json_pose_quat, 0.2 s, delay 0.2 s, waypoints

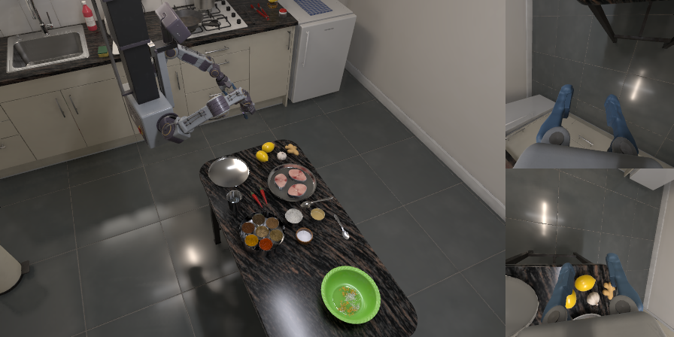R 497 -153 1021, 36 32 -87, 88 20 44, 47. L 499 45 1023, 43 -28 -86, -85 19 -49, 47. Base. Camera -302 -1451 2305, 35 55 -76, 85 -53 1
{"right": {"position": [0.497, -0.153, 1.021], "rotation": [0.049, 0.581, 0.774, 0.246], "gripper": 0.047}, "left": {"position": [0.499, 0.045, 1.023], "rotation": [0.091, -0.585, 0.766, -0.249], "gripper": 0.047}, "base": [0.000, 0.000, 0.000]}

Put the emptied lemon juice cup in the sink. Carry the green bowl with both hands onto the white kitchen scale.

{"right": {"position": [0.498, -0.152, 1.021], "rotation": [0.048, 0.583, 0.773, 0.246], "gripper": 0.046}, "left": {"position": [0.500, 0.047, 1.023], "rotation": [0.091, -0.585, 0.766, -0.250]}, "base": [-0.014, -0.037, -0.054]}
